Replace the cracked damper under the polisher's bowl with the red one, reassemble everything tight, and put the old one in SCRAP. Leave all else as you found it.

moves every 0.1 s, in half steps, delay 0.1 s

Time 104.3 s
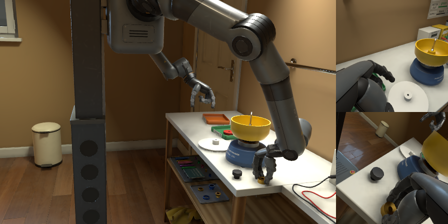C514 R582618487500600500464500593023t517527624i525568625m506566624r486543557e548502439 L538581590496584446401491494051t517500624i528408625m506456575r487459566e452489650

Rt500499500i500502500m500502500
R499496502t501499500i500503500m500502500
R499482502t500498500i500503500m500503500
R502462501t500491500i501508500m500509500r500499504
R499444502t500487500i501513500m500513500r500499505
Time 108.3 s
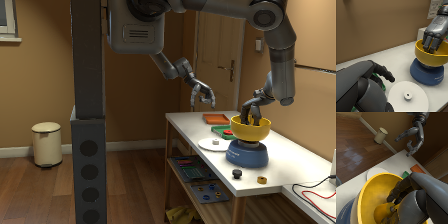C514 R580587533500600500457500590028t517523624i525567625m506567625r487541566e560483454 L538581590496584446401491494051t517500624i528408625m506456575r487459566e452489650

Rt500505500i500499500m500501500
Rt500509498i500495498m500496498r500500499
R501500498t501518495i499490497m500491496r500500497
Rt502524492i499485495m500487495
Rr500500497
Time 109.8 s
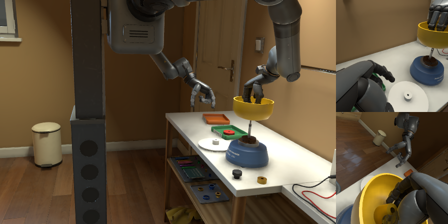C514 R580564533501600500458500591021t517527624i525564625m506565625r487542558e559466449 L538581590496584446401491494051t517500624i528408625m506456575r487459566e452489650

R505442486501498503500e489464485
R513462470
R523484445500500500500
R530498424 L501500498
R535508410 L507498490
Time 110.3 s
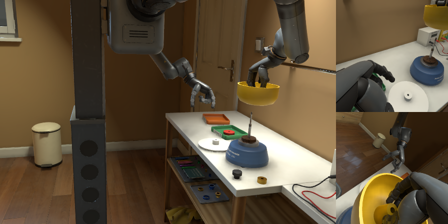C514 R583551524500600500457500590021t517527624i525564625m506565625r486542556e554458441 L538581590496584446401491494051t517500624i528408625m506456575r487459566e452489650

R538510402 L515498479
R541512402 L528496463
R541512405 L538496448
R538510409 L549494436500498500500
R533508421 L555494431
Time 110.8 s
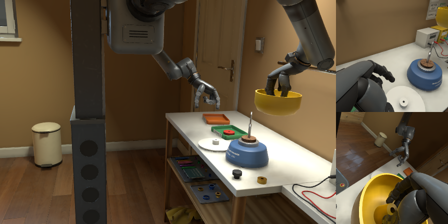C514 R594554498500600501457500590021t517527624i525564625m506565625r486542556e549461431 L545580581496584446401491494051t517500624i528408625m506456575r487459566e460496649

R522506443 L557498430
R512504465 L562500434
R506500485 L566504439499500497500
L570508444e569542467
L569510445
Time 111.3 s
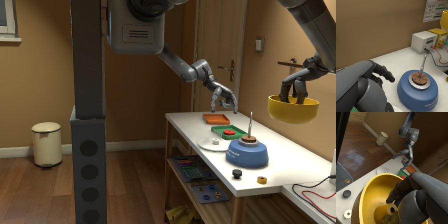C514 R598555486500600500457500590021t517527624i525564625m506565625r486542556e548463429 L562581563497584446401492493051t517500624i528408625m506456575r487459566e478510642

L566512446
R500500500 L555516448501498498500
L543520452
L527522458
L513522463
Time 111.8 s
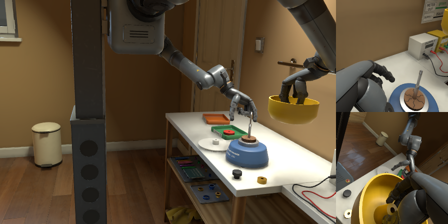C514 R598555487500600500457500590021t517527624i525564625m506565625r486542556e548463429 L577585550498584446401492492051t517500624i528408625m506456575r487459566e490518632

R499498502 L507518476
L505512486
hold
hold
hold
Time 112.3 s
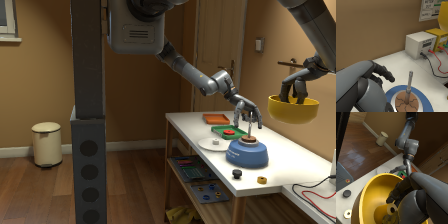C514 R598555487500600500457500590021t517527624i525564625m506565625r486542556e548463429 L579589544498585447401493492051t517500624i528408625m506456575r487459566e493523626

L498500499
hold
Rt504524492m500486494
R499498502
hold
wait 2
